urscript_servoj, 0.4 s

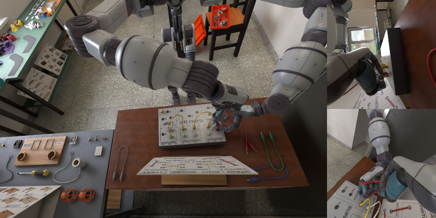R joints 126 20 -100 83 122 -53 -36, 739 145 243, 0 0 -100, 0 100 0, 0, tips 25 49 133, 28 63 135, 9 56 78. L joints 116 51 -119 89 2 47 3, 755 132 86, 57 -67 -49, 71 69 -13, 0, tips 24 -42 133, 28 -67 136, 9 -55 79. Torso joints 462. Base. Camera 1030 -27 799, -49 -12 -86, 3 99 -16
servoj([2.1967, 0.3516, -1.7468, 1.4525, 2.1242, -0.9259, -0.6306]) # right
rq_move(255) # right
set_thumb([0.025, 0.049, 0.133]) # right
set_index([0.028, 0.063, 0.135]) # right
set_middle([0.009, 0.056, 0.078]) # right
servoj([2.0322, 0.8922, -2.0811, 1.5618, 0.0337, 0.8250, 0.0489]) # left
rq_move(255) # left
set_thumb([0.024, -0.042, 0.133]) # left
set_index([0.028, -0.067, 0.136]) # left
set_middle([0.009, -0.055, 0.079]) # left
set_torso([0.462])
set_base([0.000, 0.000, 0.0000])

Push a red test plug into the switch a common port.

set_thumb([0.026, 0.065, 0.124]) # right
set_index([0.031, 0.049, 0.125]) # right
servoj([2.0300, 0.8927, -2.0803, 1.5612, 0.0332, 0.8248, 0.0468]) # left
set_thumb([0.026, -0.059, 0.125]) # left
set_index([0.031, -0.052, 0.126]) # left
set_base([0.000, 0.000, -0.0004])
